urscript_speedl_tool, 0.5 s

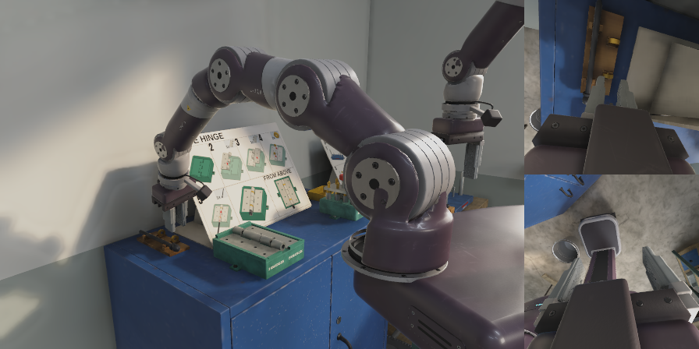R 402 214 802, 0 100 1, 93 0 38, 94. L -222 351 906, -11 94 32, 66 -17 73, 23. Base. Camera 418, 0 25 97, 100 2 0

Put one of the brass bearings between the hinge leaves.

speedl(in_tool([0.000, 0.000, 0.000, 0.00, 0.00, 0.00]), a=5) # right
rq_move(0) # right
speedl(in_tool([0.009, -0.008, 0.041, -0.01, 0.02, 0.02]), a=5) # left
rq_move(193) # left
set_base([0.000, 0.000, 0.000])
